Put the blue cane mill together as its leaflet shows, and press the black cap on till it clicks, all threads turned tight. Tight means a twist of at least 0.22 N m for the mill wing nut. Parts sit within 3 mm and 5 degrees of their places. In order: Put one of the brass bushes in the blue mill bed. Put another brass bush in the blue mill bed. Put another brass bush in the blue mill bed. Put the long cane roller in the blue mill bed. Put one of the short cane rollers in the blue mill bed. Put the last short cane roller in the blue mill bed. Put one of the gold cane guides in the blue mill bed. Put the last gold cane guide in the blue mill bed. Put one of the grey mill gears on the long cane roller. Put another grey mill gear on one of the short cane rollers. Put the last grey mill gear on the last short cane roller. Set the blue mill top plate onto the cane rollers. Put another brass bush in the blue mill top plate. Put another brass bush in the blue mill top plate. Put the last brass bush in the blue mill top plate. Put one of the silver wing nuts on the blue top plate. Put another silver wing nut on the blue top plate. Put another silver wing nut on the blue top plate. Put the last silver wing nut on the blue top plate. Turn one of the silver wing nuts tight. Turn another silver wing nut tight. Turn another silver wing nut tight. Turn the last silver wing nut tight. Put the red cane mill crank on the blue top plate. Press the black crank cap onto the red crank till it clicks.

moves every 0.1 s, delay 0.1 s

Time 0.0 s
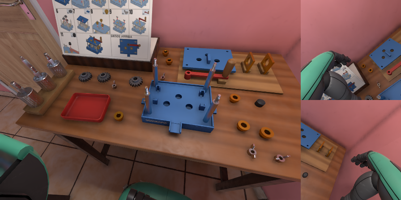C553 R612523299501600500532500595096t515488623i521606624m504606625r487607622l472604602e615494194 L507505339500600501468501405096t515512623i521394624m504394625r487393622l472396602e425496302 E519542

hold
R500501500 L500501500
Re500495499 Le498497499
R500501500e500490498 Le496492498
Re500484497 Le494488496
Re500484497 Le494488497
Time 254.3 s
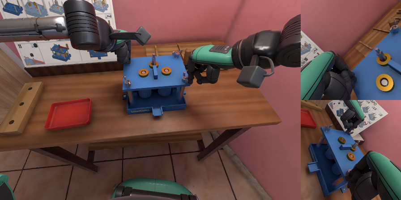C555 R530571317487598512430483569000t521544580i517547624m506543575r490540566l478539559e622519246 L479570341503598517483518403000t521456580i518454624m506457575r490460566l478461560e392521282 E506546

L495499500
hold
R498499500i499501500
Li499500500
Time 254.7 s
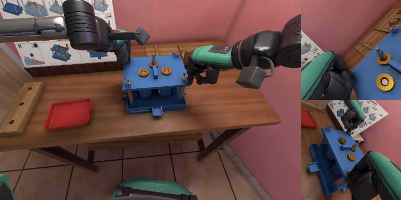C555 R530571316487598512430483569000t521544580i517547624m506543575r490540566l478539559e622519246 L479570341503598517483518403000t521456580i518454624m506457575r490460566l478461560e391521281 E506546

hold
R496499499i500502501
R495500498i500502501 Li499500499
R494500498i500502501 Li499500499
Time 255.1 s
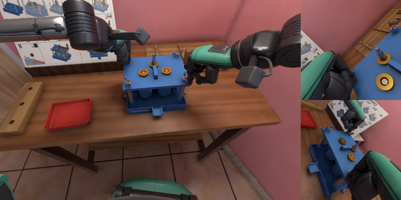C555 R529571317487598512430483569000t521544580i518545624m506543575r490540566l478539559e621519246 L479570341503598517483518403000t521456580i517454624m506457575r490460566l478461560e391521282 E506546

R495500499i499503501 Li499499500
R496499499
Ri499503501 Li499499500
Li499498500
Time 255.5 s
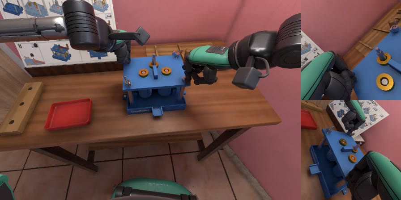C555 R528571316487598512430483569000t521544580i517547624m506543575r490540566l478539559e621519247 L479570341503598517483518403000t521456580i517454624m506457575r490460566l478461560e391521281 E506546

Ri499503501 Li499498500
R495499500
R491499501 Li499497500
R488499503 Li499496500
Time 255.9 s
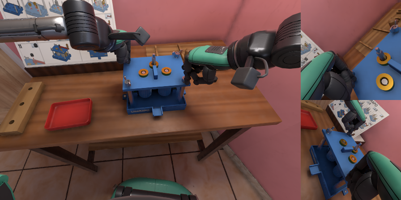C555 R527571316487598512430483569000t521544580i517547624m506543575r490540566l478539559e621519247 L479570341503598517483518403000t521456580i517454624m506457575r490460566l478461560e391521282 E506546

R488499506i499503501
R490500508 Li498494501
R493500510 Li498494501
R496500510 Li498493501
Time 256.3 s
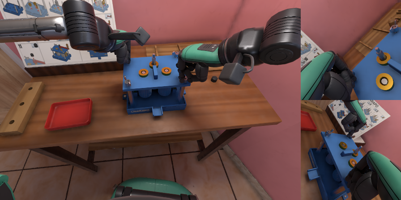C555 R523571319487598512430483569000t521544580i517547624m506543575r490540566l478539559e619518252 L479570340503598517483518403000t521456580i517453624m506457575r490460566l478461560e391521282 E506546

R498500510i499505501 Li498492502
R500500508
R501500507 Li498492502
R502499507
